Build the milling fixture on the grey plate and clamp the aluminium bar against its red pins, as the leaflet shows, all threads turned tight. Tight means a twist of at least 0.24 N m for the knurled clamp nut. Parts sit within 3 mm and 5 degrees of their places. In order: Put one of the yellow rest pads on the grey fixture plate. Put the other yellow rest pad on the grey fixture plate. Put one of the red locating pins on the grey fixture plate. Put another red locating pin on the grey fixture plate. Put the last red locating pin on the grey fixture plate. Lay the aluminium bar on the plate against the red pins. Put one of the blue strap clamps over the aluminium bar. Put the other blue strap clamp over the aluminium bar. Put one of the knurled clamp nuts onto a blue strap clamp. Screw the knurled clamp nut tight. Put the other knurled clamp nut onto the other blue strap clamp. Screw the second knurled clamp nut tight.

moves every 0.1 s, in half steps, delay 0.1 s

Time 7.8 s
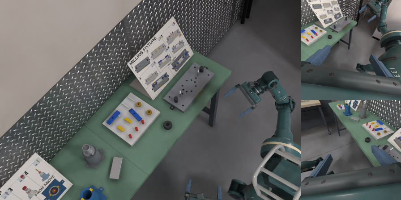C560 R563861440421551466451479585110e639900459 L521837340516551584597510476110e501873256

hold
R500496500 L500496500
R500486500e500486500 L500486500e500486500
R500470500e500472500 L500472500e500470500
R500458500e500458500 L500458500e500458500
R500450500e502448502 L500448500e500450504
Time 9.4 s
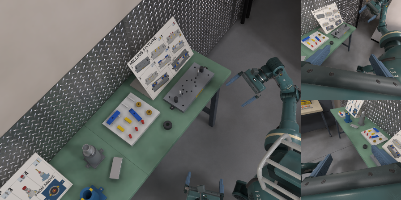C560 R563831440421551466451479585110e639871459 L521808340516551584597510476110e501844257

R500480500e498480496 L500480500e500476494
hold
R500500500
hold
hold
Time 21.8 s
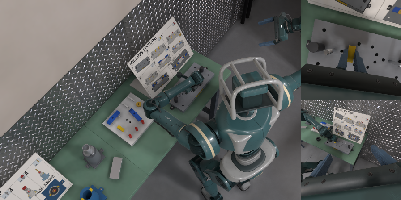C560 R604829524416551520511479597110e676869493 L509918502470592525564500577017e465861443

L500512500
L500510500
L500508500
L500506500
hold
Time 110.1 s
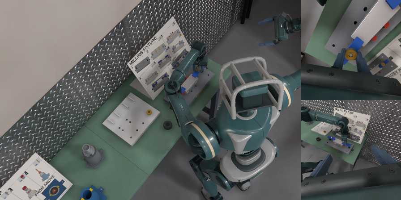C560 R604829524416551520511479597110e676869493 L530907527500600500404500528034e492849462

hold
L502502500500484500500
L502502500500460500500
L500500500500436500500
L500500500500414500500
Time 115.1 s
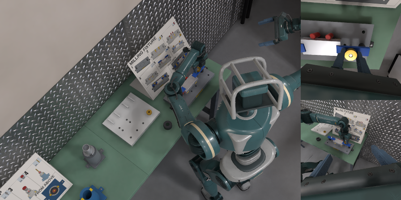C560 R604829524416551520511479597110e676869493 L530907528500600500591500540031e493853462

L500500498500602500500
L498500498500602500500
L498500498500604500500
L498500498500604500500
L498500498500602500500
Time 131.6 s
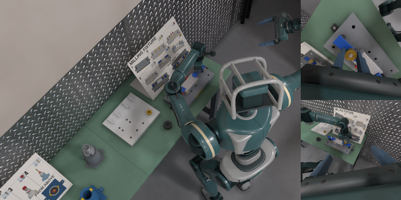C560 R604829523416551520511479597110e676869493 L530908527500600500470500405030e493851462

L496498500500604500500
L498498500500604500500
L498498500500602500500
L498498500500602500500
L498498502502600500500
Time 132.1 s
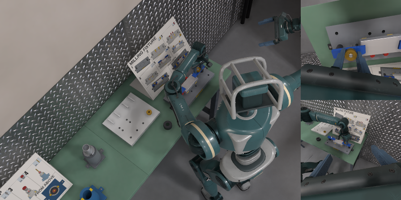C560 R604829524416551520511479597110e676869493 L530908527500600500405500469030e493850462

L498498502502586500500
L498498502500566500500
L498498500500538500500
hold
hold
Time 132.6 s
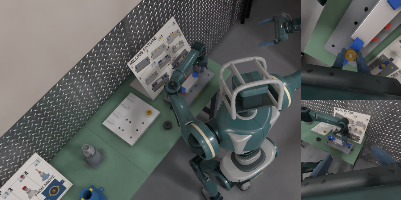C560 R604829524416551520511479597110e676869493 L530908527500600500404500528030e492850462

L498498500500500500510
hold
L500500500
hold
L502502500500496500500
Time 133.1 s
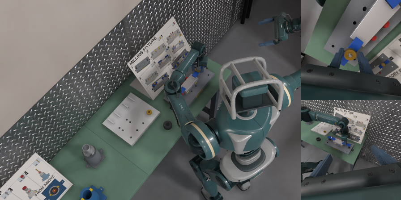C560 R604829524416551520511479597110e676869493 L530908527500600500404500528040e492850462

L500500500500474500500
L500500500500448500500
L500500500500424500500
L500500500500406500500e502506502
L500500500500398500500
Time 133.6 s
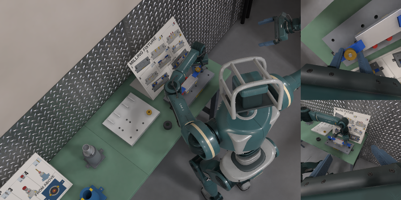C560 R604829524416551520511479597110e676869493 L530908527500600500403500476040e492850462

L500500500500398500500
L500500500500398500500
L500500500500398500500
L500500500500396500500
L500500500500396500500
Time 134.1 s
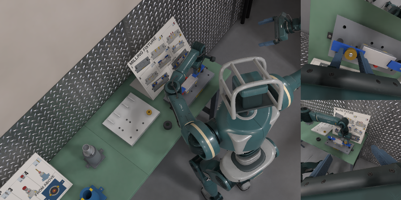C560 R604829524416551520511479597110e676869493 L530908527500600500464500407040e493851462

L500500500500398500500
L500500500500398500500
L500500500500396500500e502512500
L502500500500396500500
L502502498500398500500
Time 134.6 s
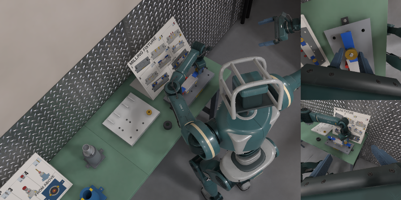C560 R604829524416551520511479597110e676869493 L530908527500600500555500417040e493853462

L500500500500398500500
L498500500500398500500
L500500500500396500500
L500500500500396500500
L500500500500398500500
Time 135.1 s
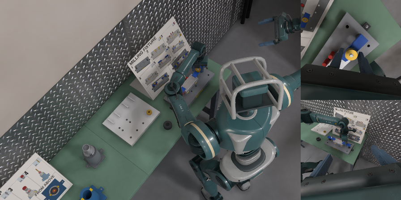C560 R604829524416551520511479597110e676869493 L530908527500600500600500497040e493853462

L500500500500398500500
L500500500500396500500
L500500500500396500500
L500500500500398500500
L500500500500398500500
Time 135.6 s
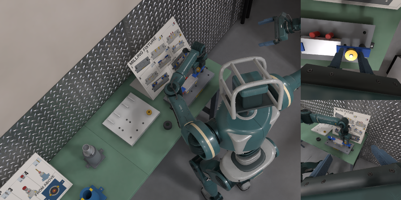C560 R604829524416551520511479597110e676869493 L530908527500600500560500580040e493854462

L500500500500398500500
L500500500500396500500
L500500500500400500500
L500500500498414500500
L500500498498434500500
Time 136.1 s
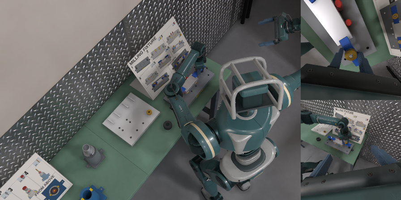C560 R604829523416551520511479597110e676869493 L530908527500600500474500597040e493855462

L500502500500462500500
L500502500
L500500500
L500500500500500500480
hold
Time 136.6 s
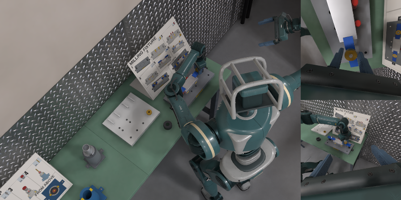C560 R604829524416551520511479597110e676869493 L530908527500600500458500591036e493856461

hold
hold
L500500500500506500500
L500500500500528500500
L500500500500554500500
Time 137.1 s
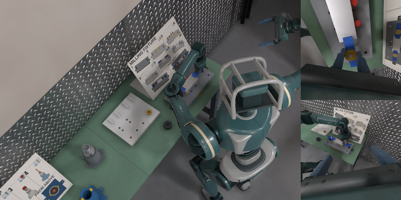C560 R604829524416551520511479597110e676869493 L530908527500600500466500594031e493855461

L500500500500580500500
L500500500500598500500
L500500500500606500500
L500500498500608500500
L500500498500608500500
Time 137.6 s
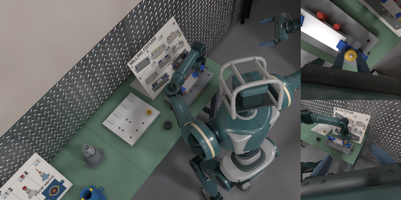C560 R604829524416551520511479597110e676869493 L530908528500600500551500586031e493854462

L500500498500608500500
L500500498500608500500
L500500498500608500500
L500500498500608498500
L498500496500608498500
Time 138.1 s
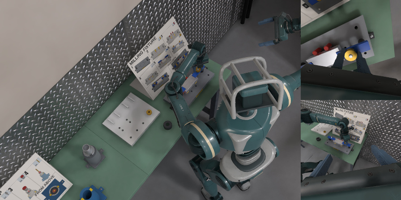C560 R604829524416551520511479597110e676869493 L530909528500600500600500504031e493853462

L498500496500606500500
L498500496500606500500
L498500498498608500500
L496500498498608500500
L496500498500608500500
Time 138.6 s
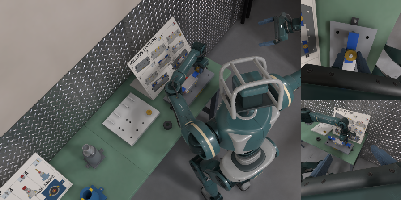C560 R604829524416551520511479597110e676869493 L530909527500600500558500418031e493852462

L496500498500608500500
L496500498500608500500
L496500500500604500500
L496500500500590500500
L496500500500572500500
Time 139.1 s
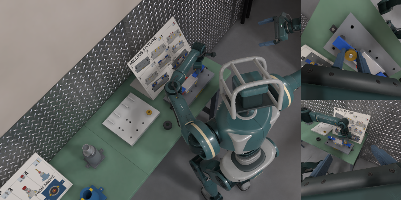C560 R604829523416551520511479597110e676869493 L530909527500600500468500405031e493851462

L496498500500552502500
L496498500500538502500
L496498500500540500500
L496498502500544500500
L496498502500536500500
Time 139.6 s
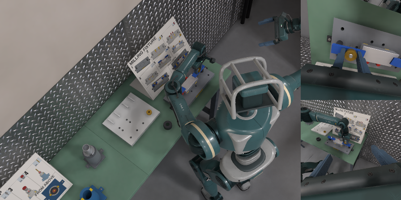C560 R604829524416551520511479597110e676869493 L530909527500600500431500427031e493851462

L498498500500526500500
L500498500500520502500
L500498498500518502500
L500498498500516500500
L498498498500518500500
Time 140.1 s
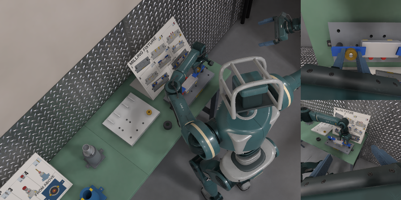C560 R604829524416551520511479597110e676869493 L530909527500600500419500441030e493850462

L498500498500532500500
L498500498500544500500
L500500500500486500500
hold
hold
